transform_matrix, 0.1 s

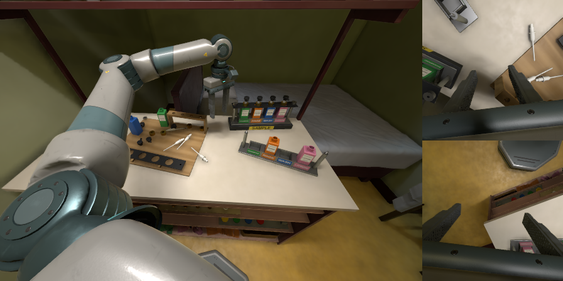R 438 -283 258, 0 0 -100, 0 100 0, 128. L 611 335 187, 0 -1 -100, -96 29 0, 64. Base. Head 34 44. Camera 123 46 554, 59 40 -70, 56 -83 0
right matrix: -1.000 0.000 -0.002 0.438 0.000 1.000 0.001 -0.283 0.002 0.001 -1.000 0.258; gripper: 0.128
left matrix: -0.294 -0.956 0.000 0.611 -0.956 0.294 -0.008 0.335 0.008 -0.002 -1.000 0.187; gripper: 0.064
base: 0.000 0.000 0.000
head: 0.594 0.769

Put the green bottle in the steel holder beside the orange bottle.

right matrix: -1.000 0.000 -0.001 0.438 0.000 1.000 0.000 -0.283 0.001 0.000 -1.000 0.258
left matrix: -0.077 -0.997 -0.005 0.594 -0.997 0.077 -0.001 0.423 0.002 0.005 -1.000 0.187
